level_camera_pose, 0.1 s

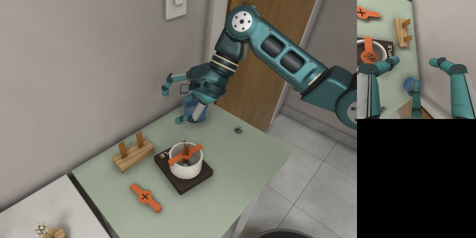R 4 364 481, -59 75 31, -7 -43 90, 72, tips 0 -51 153, 35 20 153, -35 20 153. Camera 558, 1 66 75, 100 -1 0
R501591370441575531493457590072t500500500i500500500m500500500

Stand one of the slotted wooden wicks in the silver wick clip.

R498589370430566529479443580049t500512500i489493500m511493500
